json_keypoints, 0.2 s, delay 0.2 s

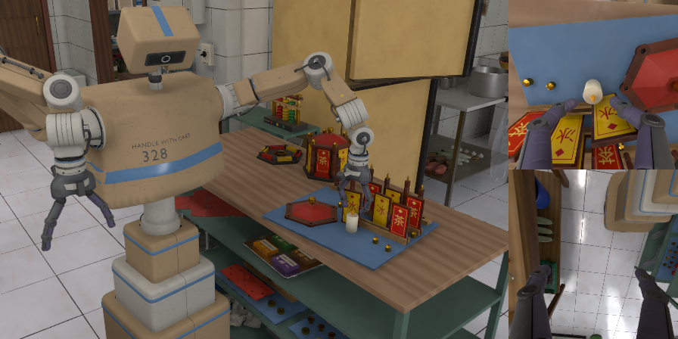R 289 -373 243, 0 0 -100, 0 100 0, 126, tips 0 -74 146, 0 74 147. L 432 432 93, 0 0 -100, -100 0 0, 48, tips 0 33 146, 0 -32 146. Base. Camera 1245 -744 790, -68 63 -38, 68 74 1
{"right": {"points": [289.2, -372.9, 362.7, 289.0, -445.9, 242.7, 289.0, -299.8, 242.8], "thumb": [0.0, -74.4, 146.1], "index": [0.0, 73.6, 146.7]}, "left": {"points": [432.4, 431.9, 213.3, 397.9, 432.0, 93.4, 466.2, 431.9, 93.1], "thumb": [0.0, 32.9, 145.8], "index": [0.0, -32.1, 146.3]}, "base": [0.0, 0.0, 0.000]}

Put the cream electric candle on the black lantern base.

{"right": {"points": [289.2, -372.9, 362.7, 289.1, -445.9, 242.7, 289.1, -299.8, 242.7]}, "left": {"points": [432.4, 432.3, 180.8, 397.8, 432.5, 60.8, 466.7, 432.3, 60.7], "thumb": [0.0, 33.2, 145.9], "index": [0.0, -32.2, 146.5]}, "base": [0.0, 0.1, 0.000]}
